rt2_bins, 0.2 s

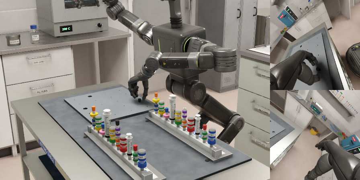R 370 -395 1272, 0 0 -100, 100 0 0, 96, tips 15 -12 123, 21 106 124, 4 106 125, -13 107 122, -28 104 102. L 386 188 903, 0 0 -100, -34 94 0, 34, tips 15 -22 124, 24 -72 125, 6 -71 125, -10 -40 66, -22 -40 59. Base. Camera 1241 1654 1534, -46 -82 -33, -87 50 -2

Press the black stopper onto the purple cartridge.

0 128 128 128 128 128 128 0 128 128 128 128 128 128 128 128 128 128 128 128 128 128 128 128 128 122 128 128 128 182 128 126 128 128 130 128 128 131 128 128 128 128 128 128 128 128 128 128
